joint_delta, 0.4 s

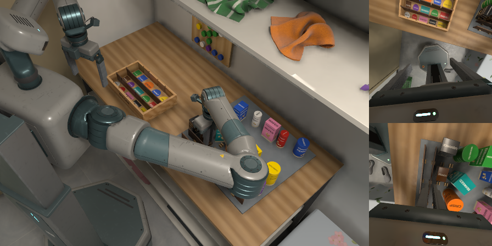R joints 70 88 -80 132 -97 83 -20, 380 -455 110, 0 0 -100, 91 -42 0, 14. L joints 110 11 -71 136 -60 90 -52, 284 11 339, 0 0 -100, 0 -100 0, 128. Torso joints 689. Base. Camera -333 -711 1177, 55 28 -79, 46 -89 0

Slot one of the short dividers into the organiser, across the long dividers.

R450486468484442442512500 B500500500
